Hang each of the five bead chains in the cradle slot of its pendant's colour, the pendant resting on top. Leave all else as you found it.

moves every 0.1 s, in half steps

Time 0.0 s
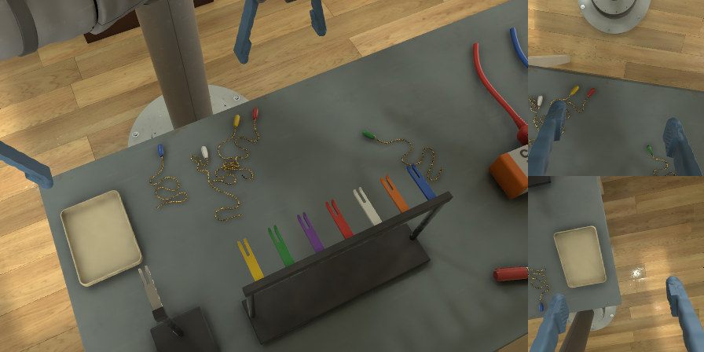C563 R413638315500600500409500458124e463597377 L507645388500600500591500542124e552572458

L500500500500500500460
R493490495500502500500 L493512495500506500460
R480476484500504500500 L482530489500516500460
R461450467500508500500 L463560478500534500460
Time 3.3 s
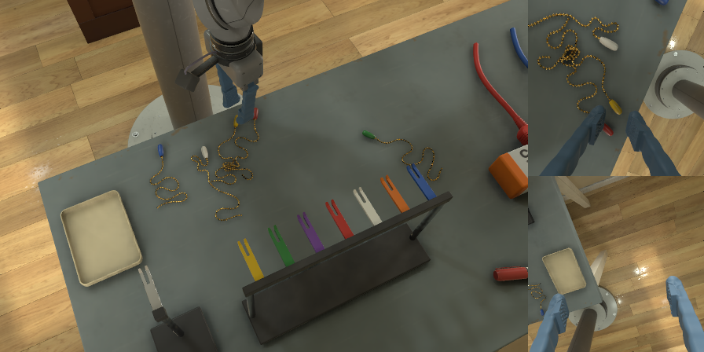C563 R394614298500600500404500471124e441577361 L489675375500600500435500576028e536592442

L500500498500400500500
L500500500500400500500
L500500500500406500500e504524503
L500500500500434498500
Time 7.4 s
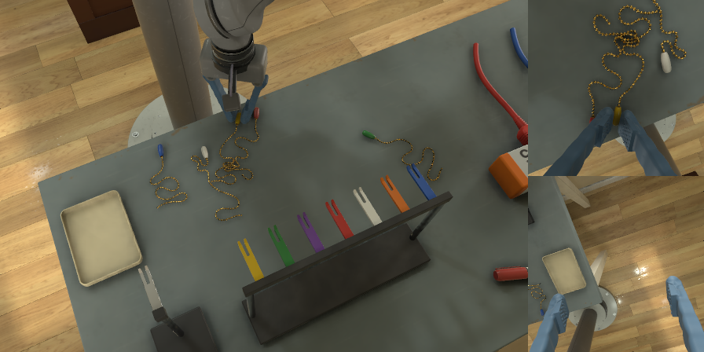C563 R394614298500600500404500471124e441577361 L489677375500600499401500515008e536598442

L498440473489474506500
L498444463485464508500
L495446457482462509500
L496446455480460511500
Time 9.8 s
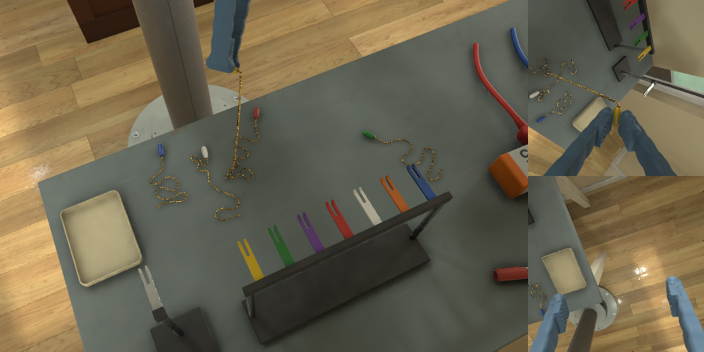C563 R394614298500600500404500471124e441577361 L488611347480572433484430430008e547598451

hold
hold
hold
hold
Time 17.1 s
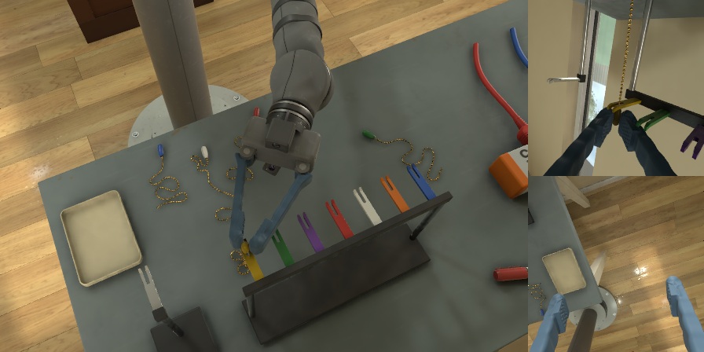C563 R394614298500600500404500471124e441577361 L495635297470500405595500470009e508637443

hold
hold
L504498511
L511492532
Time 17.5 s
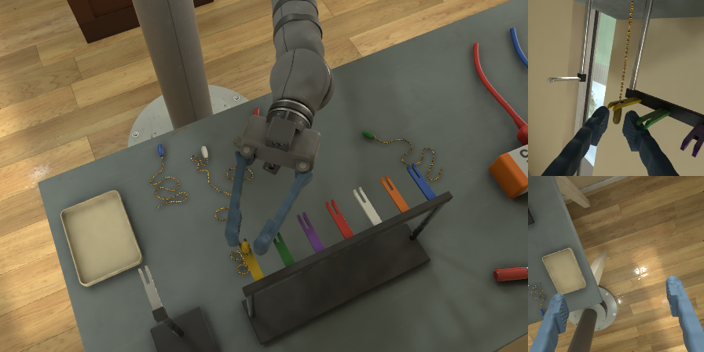C563 R394614298500600500404500471124e441577361 L495634298470500405595500470019e509637443

L510482546502502488509
L497470552506504465500e591504538
L486460548509506445500e591478526
L483460552514508429500e589456515
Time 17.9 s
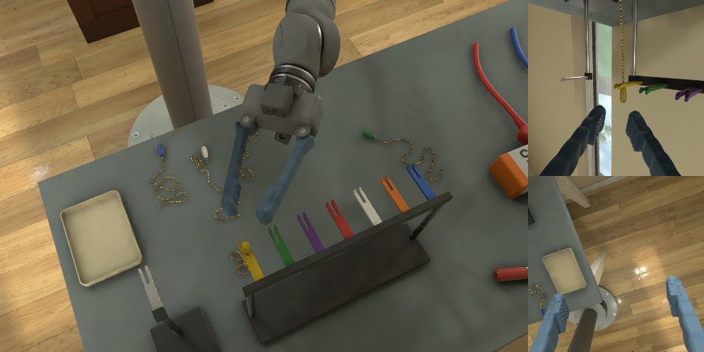C563 R394614298500600500404500471124e441577361 L495629307469511405592480468028e522640450

L486466560517514414500e592430507
L488480571521522402500e607396506
L495504580521530398500e604374508
L499534587523538398500e592370509
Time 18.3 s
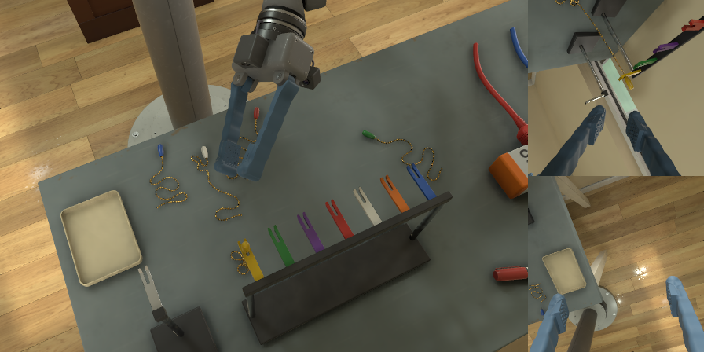C563 R394614298500600500404500471124e441577361 L492627320472539412563438453028e539625452

L507558592527546403500
L508572595528554405500
L510576597530560410500
L508578597531566414500
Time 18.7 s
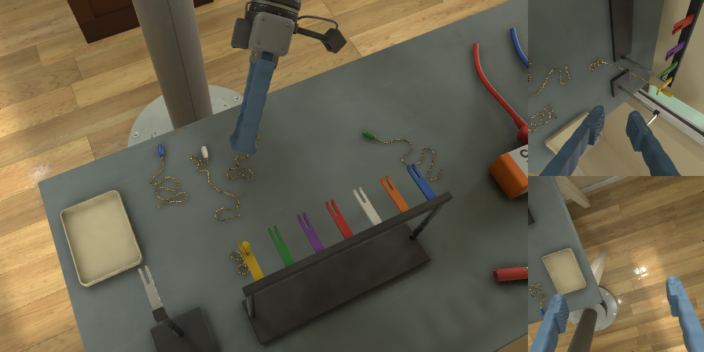C563 R394614298500600500404500471124e441577361 L494639336478566429503427431028e550606454

L510578599534572421500
L510578599535576427500
L510576599536582431500
L508574599539586438500
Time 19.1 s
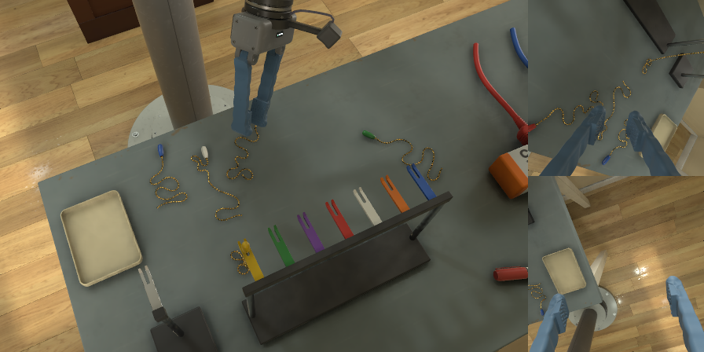C563 R394613298500600500404500471124e441577361 L495653354485587453442454432028e551592454

L508574599542590444500
L508572599543592452500
L510572599545594461500
L507566592544586469500
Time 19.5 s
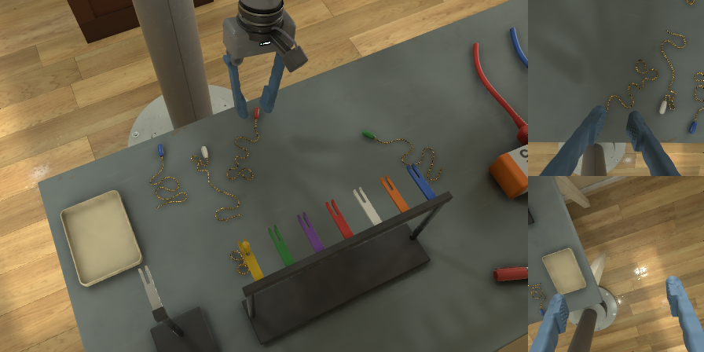C563 R394614298500600500404500471124e441577361 L497666371494598484405490470028e546584450

L507554576538574478500
L503536553527552486500
L502518527515528494500
hold
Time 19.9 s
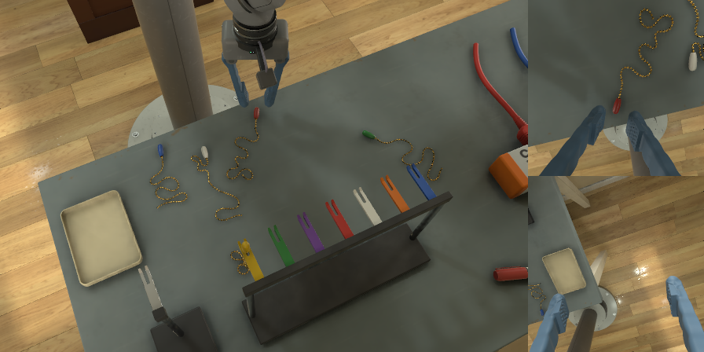C563 R394614298500600500404500471124e441577361 L497672380500600499400500498028e542582446

hold
hold
L502516500500508500492
L504532499500514500500
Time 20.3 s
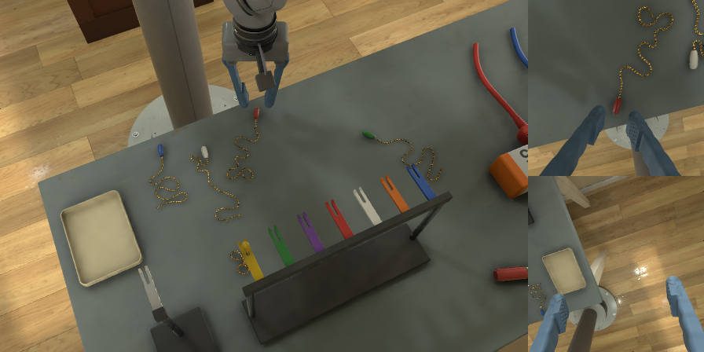C563 R394614298500600500404500471124e441577361 L497674380500600500400500501028e541582446

L506542499500514500500
L505540497500510500500
L502534498
L500528500
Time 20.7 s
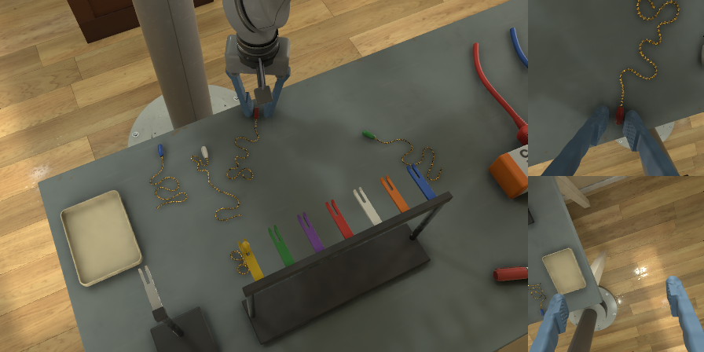C563 R394614298500600500404500471124e441577361 L498681380500600500400500506020e541587445

hold
L500508500
hold
L500504500500500500489
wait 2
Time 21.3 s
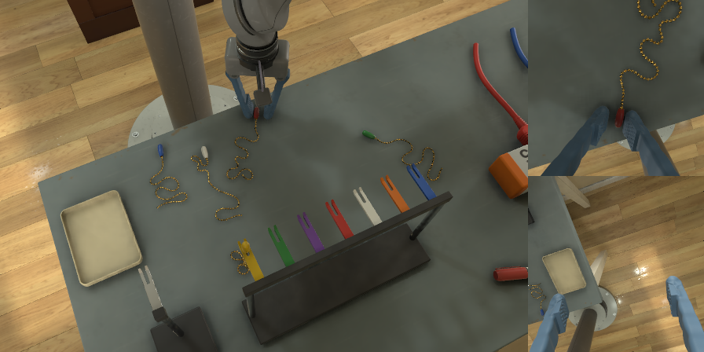C563 R394613298500600500404500471124e441577361 L498682380500600500400500506020e541588445

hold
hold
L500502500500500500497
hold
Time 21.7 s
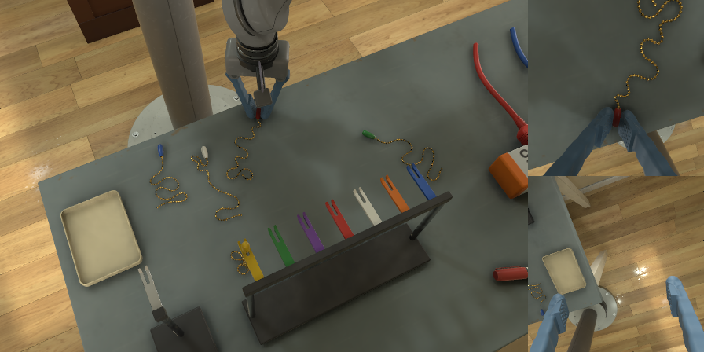C563 R394614298500600500404500471124e441577361 L498682380500600500400500506008e541588445

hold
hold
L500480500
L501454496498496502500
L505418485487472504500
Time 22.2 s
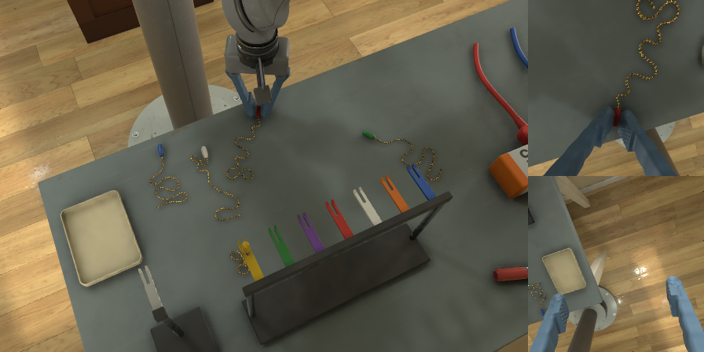C563 R394614298500600500404500471124e441577361 L498679379500600500400500506007e541586446

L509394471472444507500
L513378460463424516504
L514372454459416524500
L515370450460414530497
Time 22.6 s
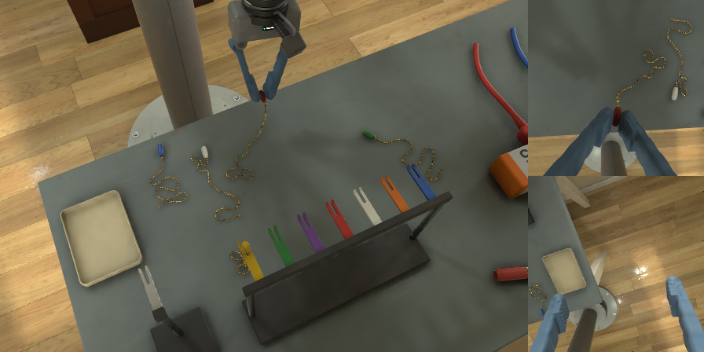C563 R394614298500600500404500471124e441577361 L500659373496598479406489467008e550578454

L515372450459414536500
L518376444460414542500
L521382439461418548497
L524390431462422554500
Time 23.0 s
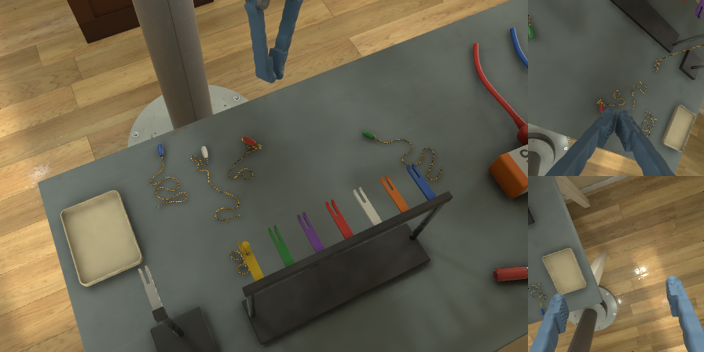C563 R394613298500600500404500471124e441577361 L503636364492588453440458432001e557576462

L520418443470440546500
hold
L504486487
hold
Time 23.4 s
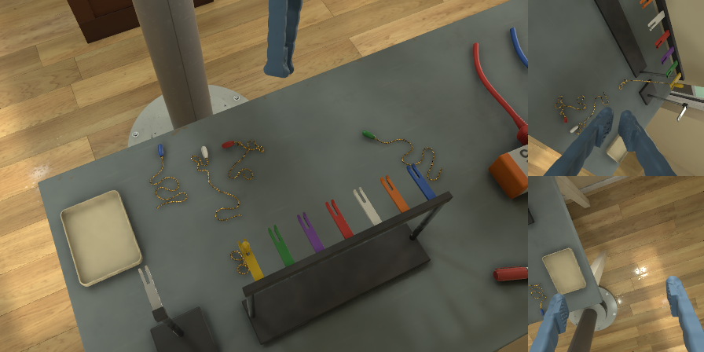C563 R394614298500600500404500471124e441577361 L506626356490579439469439427008e560580465

hold
L500502500500500500500
L500500500
hold
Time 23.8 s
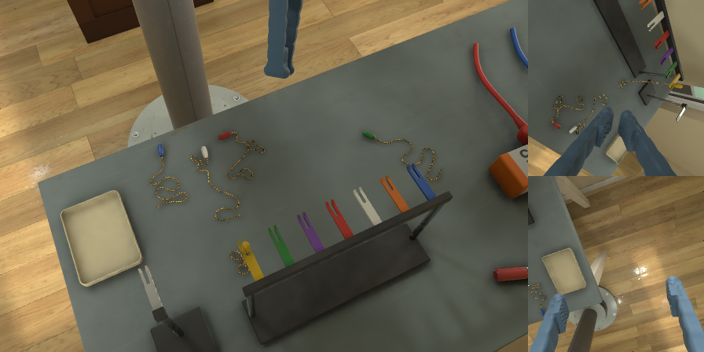C563 R394614298500600500404500471124e441577361 L506626356490579439469439427008e560580465

hold
L489522504510492504520
L476548510521484508500
L454586519536470512500
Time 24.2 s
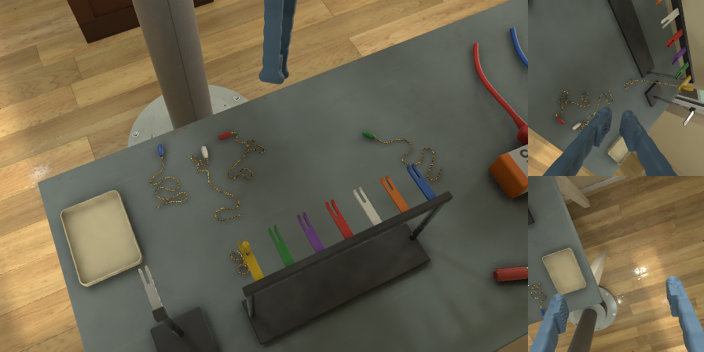C563 R394614298500600500404500471124e441577361 L503631357491583445476444421021e558580462

L441612526548458516500
L430632533556448516500
L425640534561442512500
L425638534560442506500
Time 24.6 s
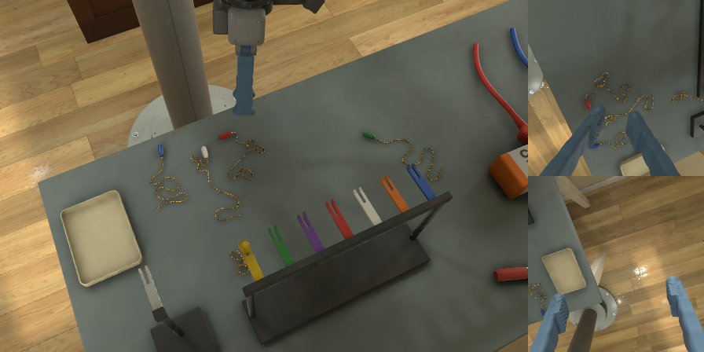C563 R394614298500600500404500471124e441577361 L491654362495596474509474404028e545586449

L430630533555444501500
L443602527543454497500
L458572519529466497500
L478540510517482497500
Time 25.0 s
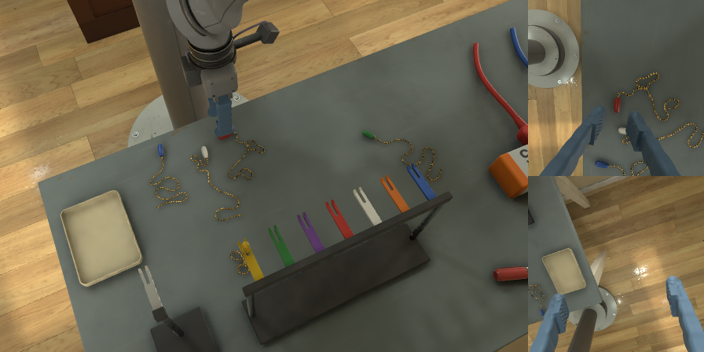C563 R394614298500600500404500471124e441577361 L481671367499600498535499406028e528594437

hold
L498504502
hold
hold
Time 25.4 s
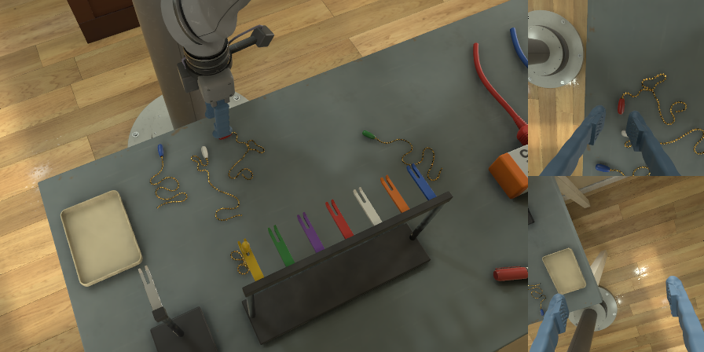C563 R394614298500600500404500471124e441577361 L481673367500600500536500407028e525595436

L503516496500492500492
L503532494500484500500
L503542496500482500500
L500540498
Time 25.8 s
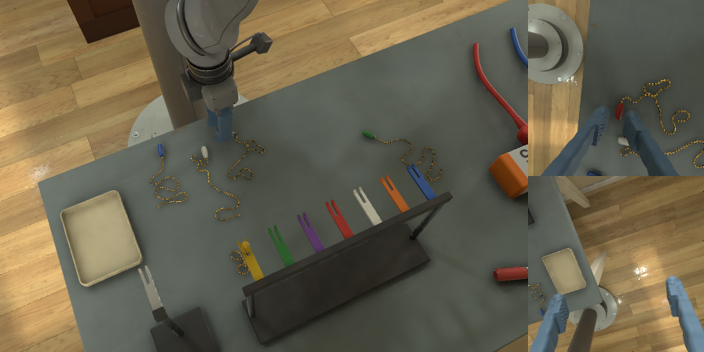C563 R394614298500600500404500471124e441577361 L481678366500600500544500410020e524598436

L498534500
L498528498498498500500
hold
L500508500
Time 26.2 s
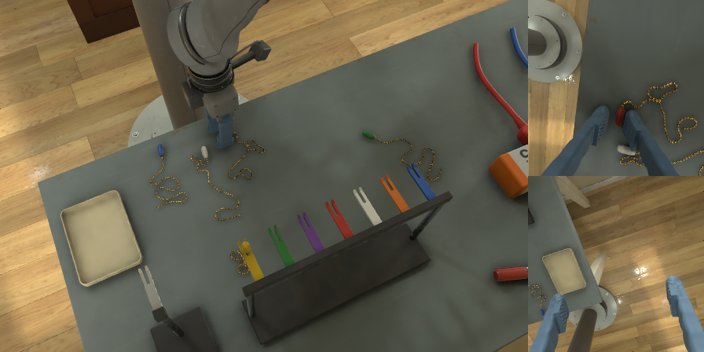C563 R394613298500600500404500471124e441577361 L481682366500600500545500411020e524601436

L502506500500500500500
L502506500500500500490
hold
hold
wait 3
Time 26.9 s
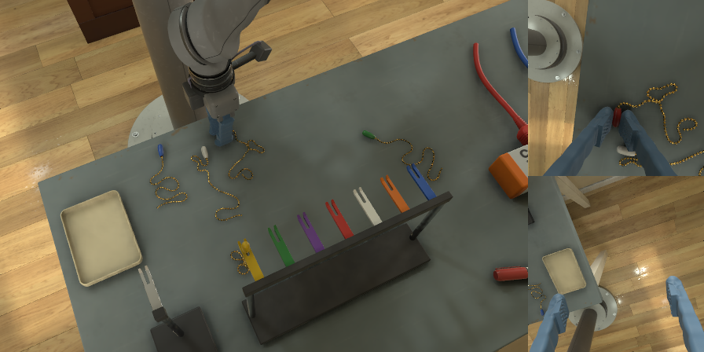C563 R394613298500600500404500471124e441577361 L481682366500600500545500411009e524601436

L500504500500500500497
hold
hold
L500482500
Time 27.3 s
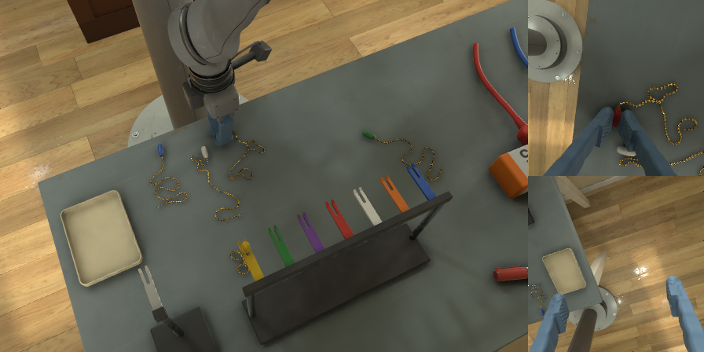C563 R394613298500600500404500471124e441577361 L481682366500600500545500411008e524601436

L503456496498498502500
L509416485485490504500
L518388475470482507500
L526366464458474511500
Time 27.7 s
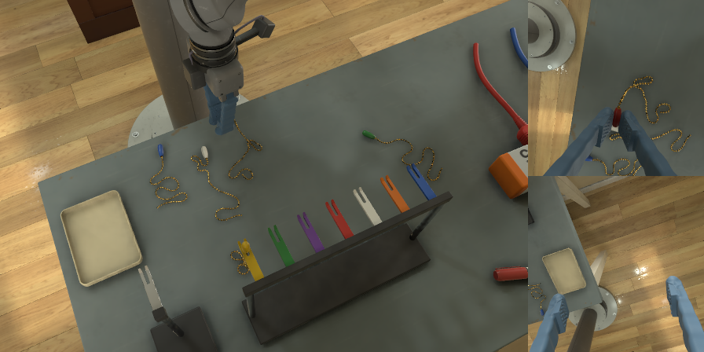C563 R394614298500600500404500471124e441577361 L483667363498599488551491415008e529595438

L529356460453470514500
L532352455450470518500
L535354451448470520500
L544358443447470524500
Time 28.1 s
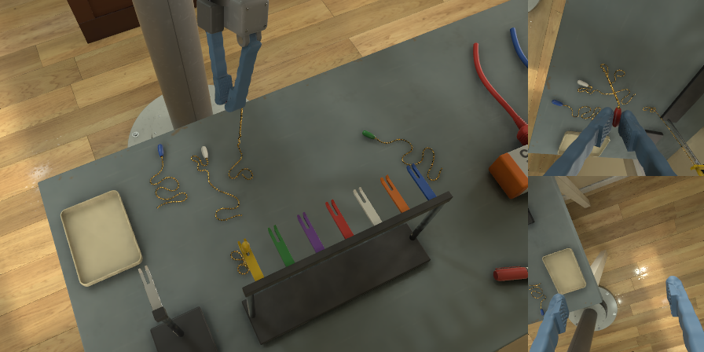C563 R394614298500600500404500471124e441577361 L489641355494590457568473432008e543588447

L551364436447470527500
L561374425446472531500
L569384416446474531500
L577398407448476534500
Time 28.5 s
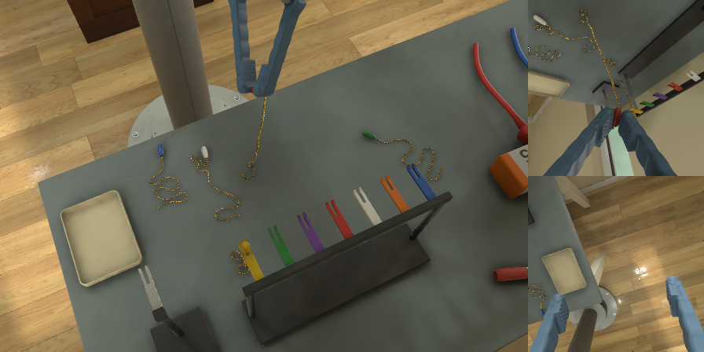C563 R394613298500600500404500471124e441577361 L500618342489570429583468455008e552591455

L584412399447478536500
L587434393444480541500e490616509
L589464393439480547500e461666504
L573528415437482550500e436710516
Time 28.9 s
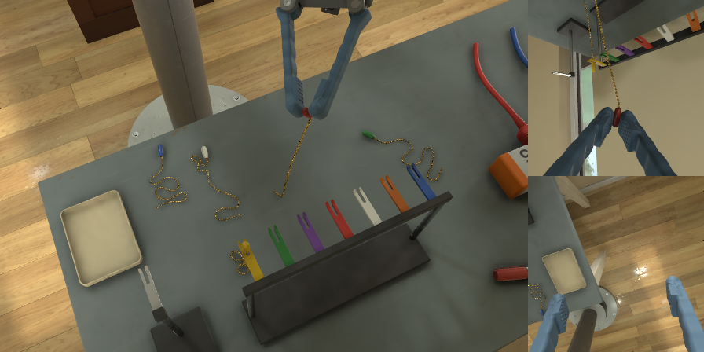C563 R394614298500600500404500471124e441577361 L514607324484539409594479474008e551608456

L552588444439486550500e409730533
L527622472446490544500e391714544
L514622488456492535500e387672542
L507600495470494523500e410614529
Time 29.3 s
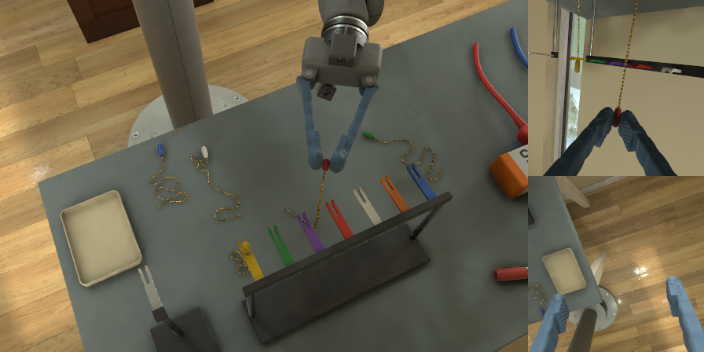C563 R394614298500600500404500471124e441577361 L520625319483506402598497483008e536643462

L504576499e438568518
L500544500493496505500e466532508
L498522500e483514503
Le494506501
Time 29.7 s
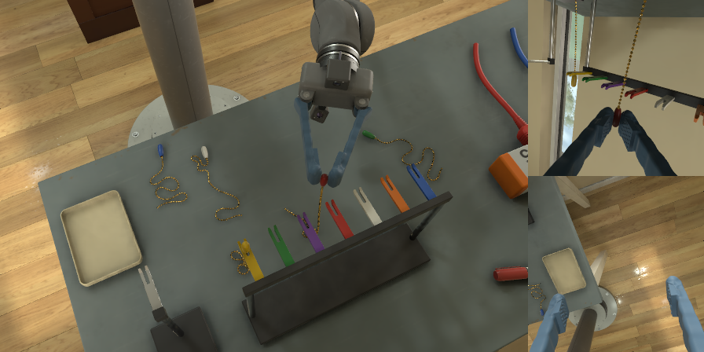C563 R394614298500600500404500471124e441577361 L520632319485500401599500485008e528652464

hold
hold
hold
hold
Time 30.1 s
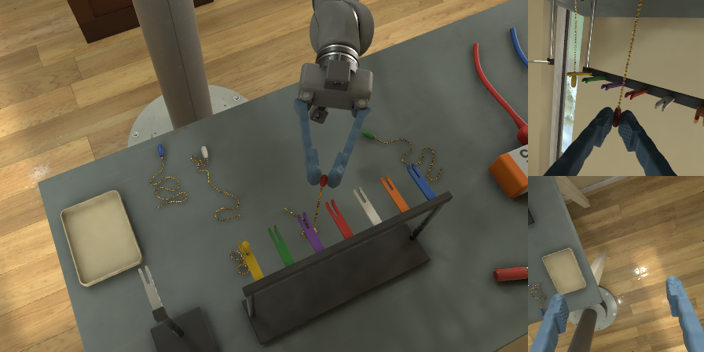C563 R394614298500600500404500471124e441577361 L520633319485500401599500485008e528652464

hold
hold
L500500498
L506504487e498492489
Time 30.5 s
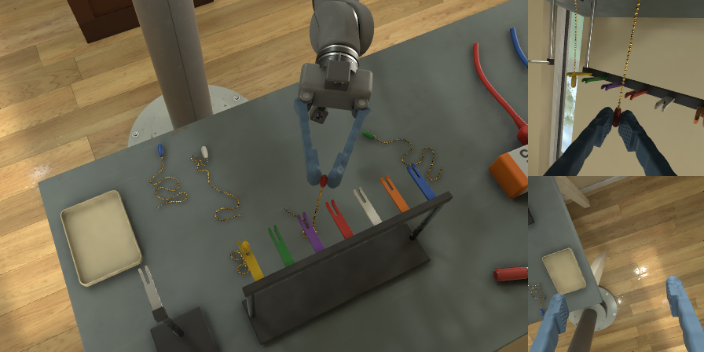C563 R394614298500600500404500471124e441577361 L520633318485500401599500485008e528652464

L512508476e495484481
L516510466e498476473
L516508466e503470472
L513508472e506472477
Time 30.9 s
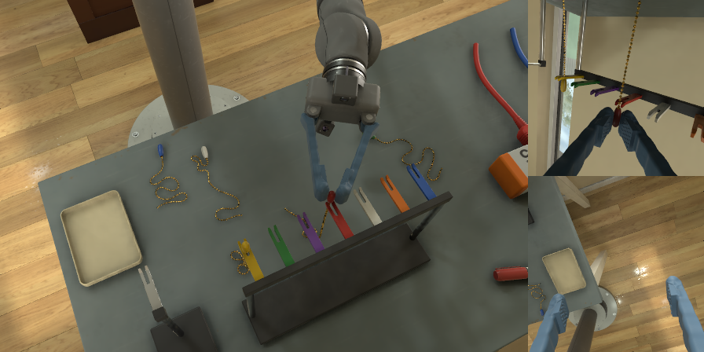C563 R394614298500600500404500471124e441577361 L522634313485500401599500485008e527648460

L510510479500500500500e505480485
L506508489e502488490
Le501496496
L502500498
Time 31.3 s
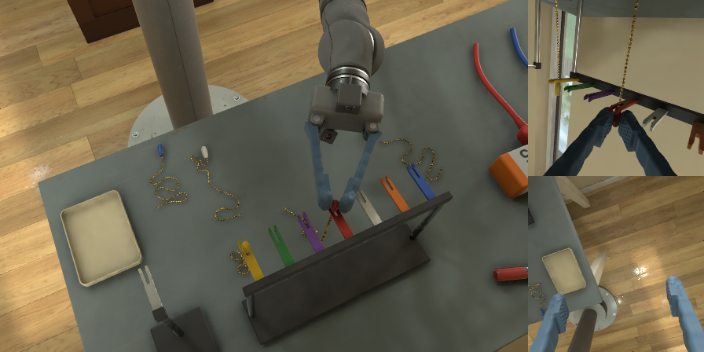C563 R394614298500600500404500471124e441577361 L524635311485500401599500485008e528645458

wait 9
L500500500500500500511
hold
hold
hold
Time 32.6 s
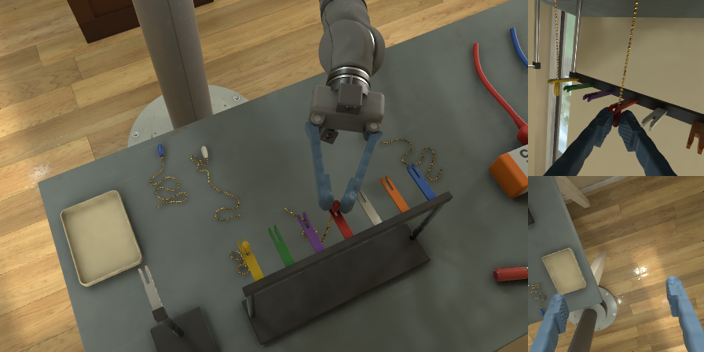C563 R394614298500600500404500471124e441577361 L524635311485500401599500485012e528645458

hold
hold
L501500506
L502498525
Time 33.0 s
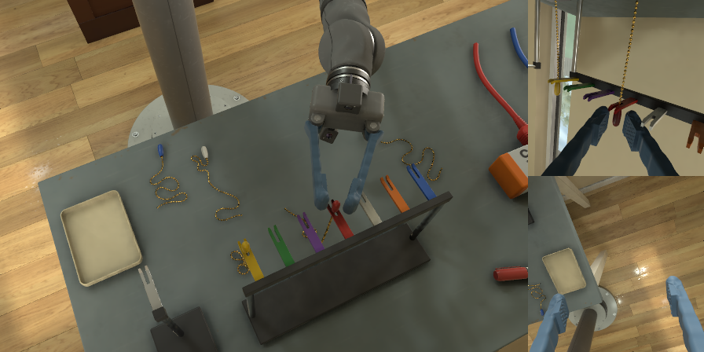C563 R394614298500600500404500471124e441577361 L524635311485500401599500485019e528645458

L499500542503502492509
L483512550512504466500
L468522547520506441500
L456534543528510420500
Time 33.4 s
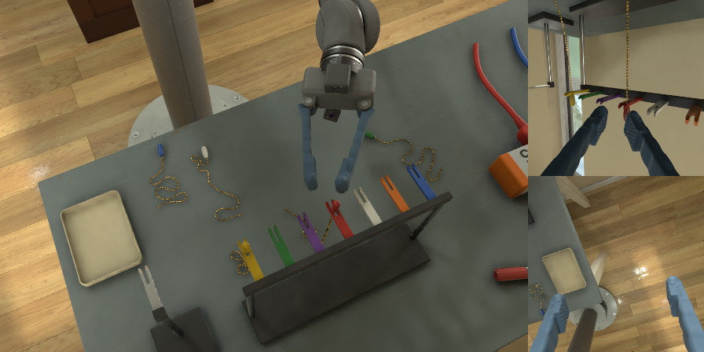C563 R394614298500600500404500471124e441577361 L520638320483512402596479481028e531650464

L450540544531516410500e556460507
L446544544534524404500e570432496
L443548547536530405500e572410484
L443548547538538407500e564394472
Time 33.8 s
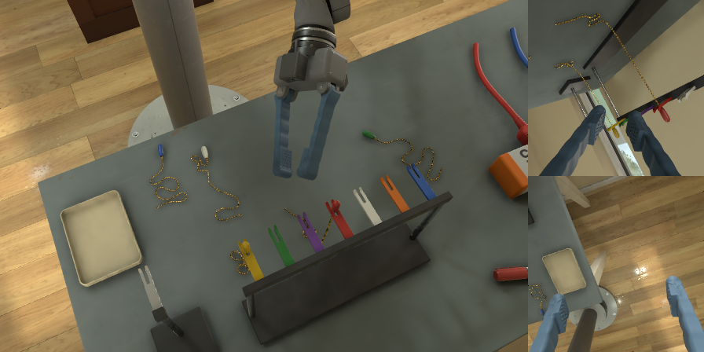C563 R394614298500600500404500471124e441577361 L510645328486541410566436460028e541641465

L443548549539546411500e549382462
L445548549541552416500e532376453
L445548551542558418500e513374445
L445546551541564424500e494378442
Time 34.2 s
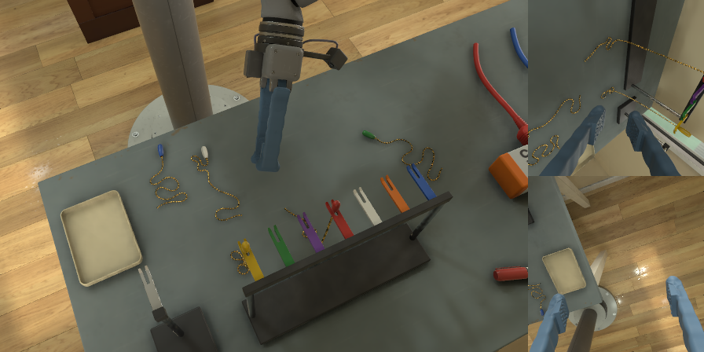C563 R394614298500600500404500471124e441577361 L500654336489568428511428431028e548621457

L443546551543570428500e474386439
L443544551543574436500e458400438
L442544553547578441500
L442542553547582449500
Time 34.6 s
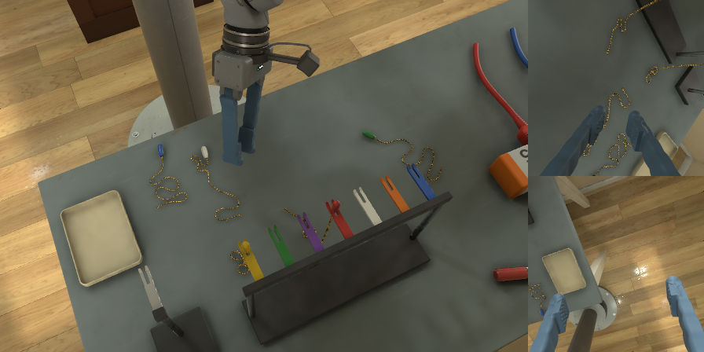C563 R394614298500600500404500471124e441577361 L490662345493588453453456424028e542603447

L442542553546586453500
L443540551547590461500
L443540551548590468500
L447536548544584477500
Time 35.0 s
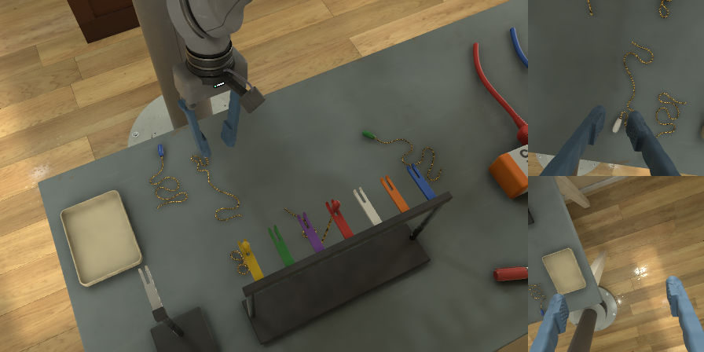C563 R394614298500600500404500471124e441577361 L479670354497599484412490454028e526593437

L452530543539574484500
L469518527528550493500
L484508513515526496500
hold
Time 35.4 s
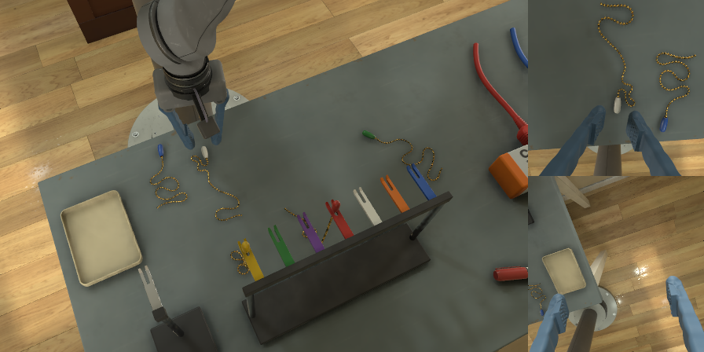C563 R394614298500600500404500471124e441577361 L474673359500600500402500480028e513592431

hold
hold
L498518500500486500492
L498536500500476500500
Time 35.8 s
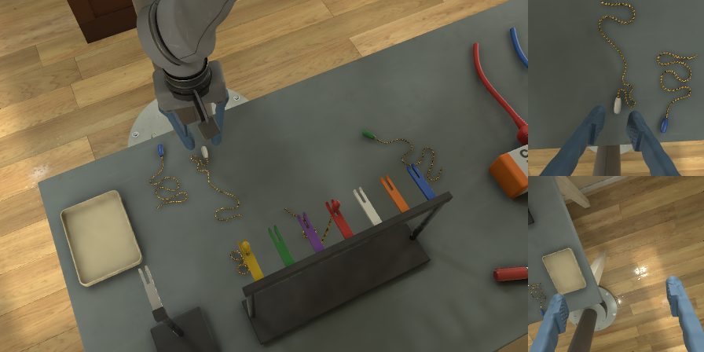C563 R394613298500600500404500471124e441577361 L474674359500600500403500476028e512592431

L498546500500476500500
L502542500498484500500
L511530504
L523516506
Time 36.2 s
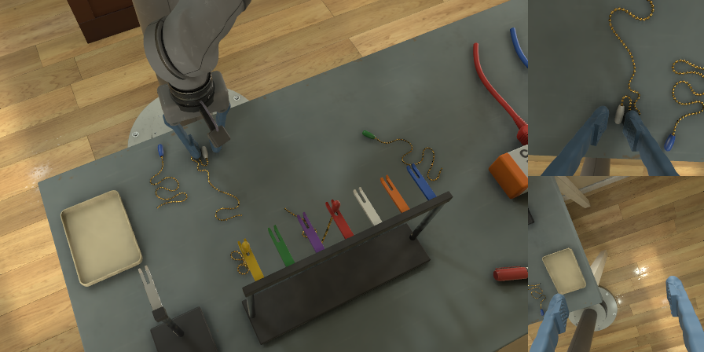C563 R394614298500600500404500471124e441577361 L475681359500600500405500467020e512597431

L527510509500500500500
L523510508
L513508504
hold
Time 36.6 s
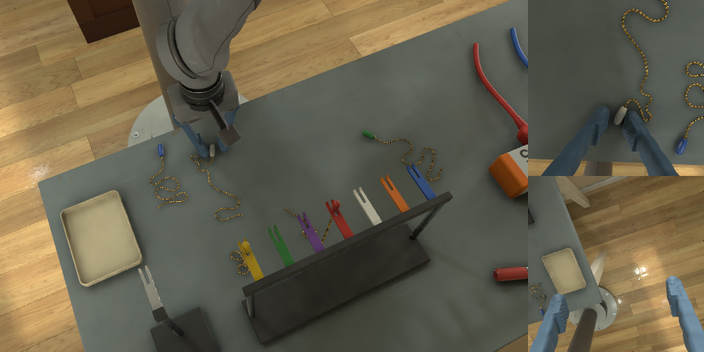C563 R394614298500600500404500472124e441577361 L478682360500600500405500468019e515598433

L508506503500500500489
L506506501
R500500500
hold
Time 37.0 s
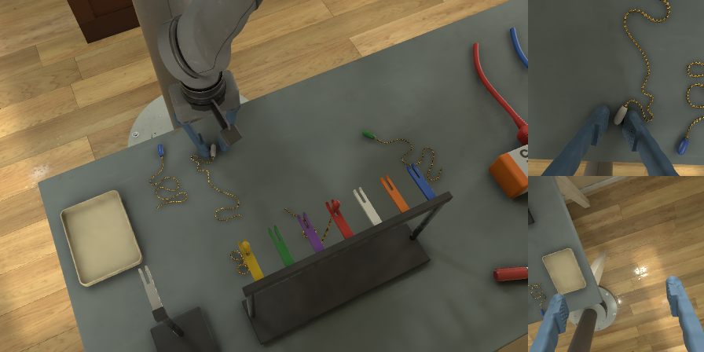C563 R394613298500600500404500471124e441577361 L478682360500600500405500468016e516598433

hold
hold
R500500500 L500504500
hold
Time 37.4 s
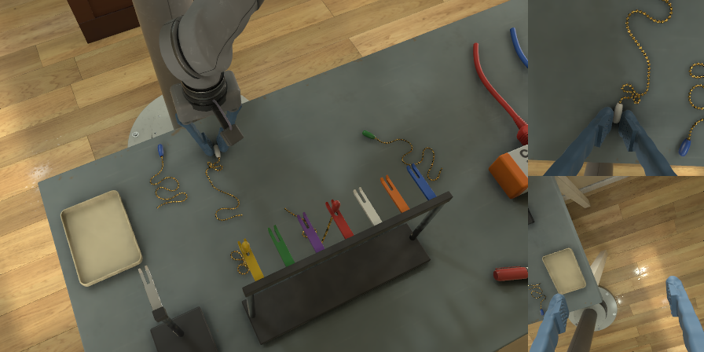C563 R394613298500600500404500471124e441577361 L479682360500600500405500468009e516598433

hold
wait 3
L500482500
L502456498498496502500
L512416490485474504500
